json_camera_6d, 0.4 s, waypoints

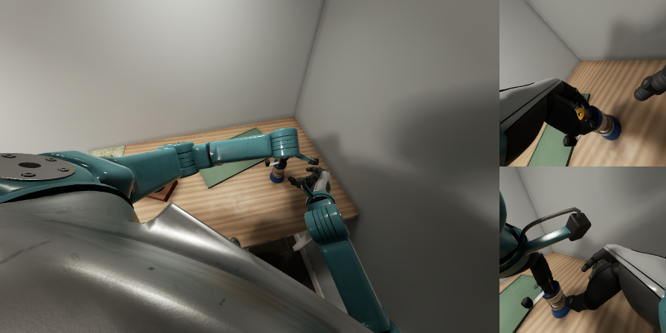R 168 26 546, -39 -19 90, 87 -40 29, 39, tips 15 10 124, 15 84 125, 6 43 74. L 118 -23 623, 0 59 81, -16 80 -58, 25, tips 15 -27 124, 23 -67 125, 7 -66 125. Base. Head 30 54. Camera 606, 0 -59 -81
{"right": {"position": [0.168, 0.026, 0.546], "rotation": [-0.307, -0.896, -0.322, 0.867, -0.402, 0.293], "gripper": 0.039, "thumb": [0.015, 0.010, 0.124], "index": [0.015, 0.084, 0.125], "middle": [0.006, 0.043, 0.074]}, "left": {"position": [0.118, -0.023, 0.623], "rotation": [0.986, 0.132, -0.098, -0.165, 0.800, -0.577], "gripper": 0.025, "thumb": [0.015, -0.027, 0.124], "index": [0.023, -0.067, 0.125], "middle": [0.007, -0.066, 0.125]}, "base": [0.000, 0.000, 0.000], "head": [0.530, 0.940]}

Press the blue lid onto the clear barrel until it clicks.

{"right": {"position": [0.168, 0.026, 0.547], "rotation": [-0.307, -0.896, -0.322, 0.867, -0.402, 0.293], "gripper": 0.039, "thumb": [0.015, 0.010, 0.124], "index": [0.015, 0.084, 0.125], "middle": [0.006, 0.043, 0.074]}, "left": {"position": [0.118, -0.015, 0.634], "rotation": [0.986, 0.133, -0.097, -0.165, 0.799, -0.578], "gripper": 0.008, "thumb": [0.016, -0.042, 0.120], "index": [0.022, -0.061, 0.124], "middle": [0.007, -0.060, 0.123]}, "base": [0.000, 0.000, 0.000], "head": [0.528, 0.940]}
